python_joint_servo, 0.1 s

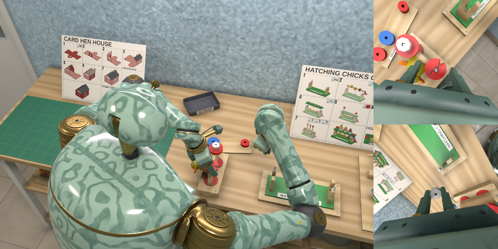R joints 68 29 -48 111 106 -139 -156, 530 -140 985, 34 7 -94, -94 6 -34, 25. L joints 87 23 -92 126 -154 100 37, 393 6 906, 29 -21 -93, -59 -81 0, 72. Torso joints 289. Base. Camera -206 -477 1913, 50 49 -72, 66 -75 -5
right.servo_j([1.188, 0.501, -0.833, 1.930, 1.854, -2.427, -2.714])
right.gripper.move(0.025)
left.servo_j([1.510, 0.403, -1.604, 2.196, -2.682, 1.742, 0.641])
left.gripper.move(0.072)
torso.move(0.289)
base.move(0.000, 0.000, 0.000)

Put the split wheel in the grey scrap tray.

right.gripper.move(0.000)
left.servo_j([1.511, 0.403, -1.603, 2.195, -2.679, 1.742, 0.639])
left.gripper.move(0.032)
